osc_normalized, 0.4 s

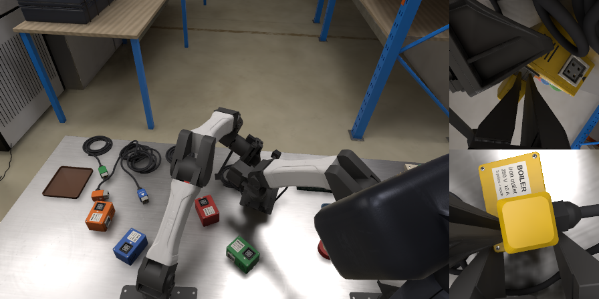R 436 0 24, 48 -18 -86, -35 -94 0, 55. L 451 17 62, -31 -84 -45, 91 -13 -40, 8. Camera -239 135 817, 73 1 -68, 2 -100 2

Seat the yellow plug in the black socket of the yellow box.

[0.000, 0.000, 0.000, 0.000, 0.000, 0.000, -0.19, 0.010, -0.009, 0.021, -0.021, -0.007, 0.004, 0.79]
